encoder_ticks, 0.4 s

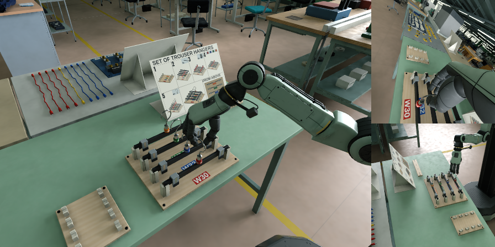R joints -7 7 106 18 -80 -28, 580 142 193, 1 1 -100, 80 60 2, 15, tips 19 39 148, 27 73 150, 5 73 150, -16 74 145. Torso joints 827. Base. Camera 321 621 709, 43 -64 -63, -82 -57 2
1970,2124,3259,2258,1141,1728,15,19,39,148,27,73,150,5,73,150,-16,74,145,827,0,0,2048

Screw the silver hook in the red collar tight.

1869,2101,3291,1988,1170,2143,0,21,49,146,27,67,148,5,70,149,-16,69,145,827,0,0,2048
